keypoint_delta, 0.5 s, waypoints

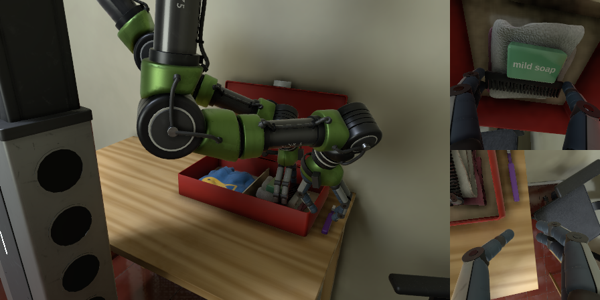R 242 410 627, 24 96 14, 84 -14 -52, 36, tips 0 -27 146, 12 26 147, -12 26 147. L 196 469 822, 6 100 -4, 45 1 89, 126, tips 0 72 145, 12 -72 147, -12 -73 146. Base. Camera 527, 1 39 92, 100 -2 0

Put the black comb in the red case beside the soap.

R500500500504499498496501502t500500500i500501500m500501500 L500500500498500496502500504t500506499i500495499m500495499 B500500500
